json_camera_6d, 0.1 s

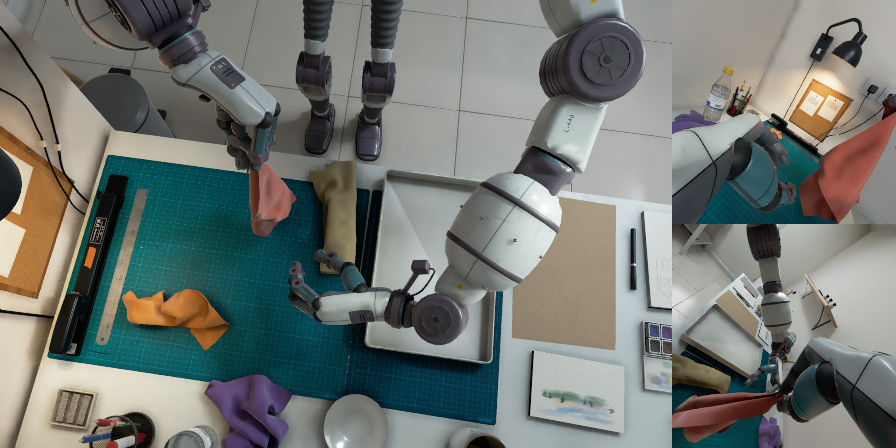R -132 -97 749, -7 69 72, 90 35 -25, 0, tips 19 50 153, 25 68 155, 9 56 78. L -46 75 909, -53 -54 65, 83 -51 25, 28, tips 21 -34 153, 30 -82 155, 6 -82 154. Base. Camera 1038, 1 -29 -96
{"right": {"position": [-0.132, -0.097, 0.749], "rotation": [0.429, -0.627, 0.650, 0.901, 0.353, -0.254], "gripper": 0.000, "thumb": [0.019, 0.050, 0.153], "index": [0.025, 0.068, 0.155], "middle": [0.009, 0.056, 0.078]}, "left": {"position": [-0.046, 0.075, 0.909], "rotation": [-0.198, -0.669, -0.716, 0.826, -0.507, 0.245], "gripper": 0.028, "thumb": [0.021, -0.034, 0.153], "index": [0.030, -0.082, 0.155], "middle": [0.006, -0.082, 0.154]}, "base": [0.000, 0.000, 0.000]}

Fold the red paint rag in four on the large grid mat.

{"right": {"position": [-0.131, -0.098, 0.742], "rotation": [0.398, -0.640, 0.657, 0.916, 0.310, -0.253], "gripper": 0.000, "thumb": [0.022, 0.063, 0.149], "index": [0.027, 0.055, 0.151], "middle": [0.009, 0.056, 0.078]}, "left": {"position": [-0.046, 0.075, 0.909], "rotation": [-0.198, -0.670, -0.716, 0.826, -0.507, 0.245], "gripper": 0.028, "thumb": [0.021, -0.034, 0.153], "index": [0.030, -0.082, 0.155], "middle": [0.006, -0.083, 0.154]}, "base": [0.000, 0.000, 0.000]}
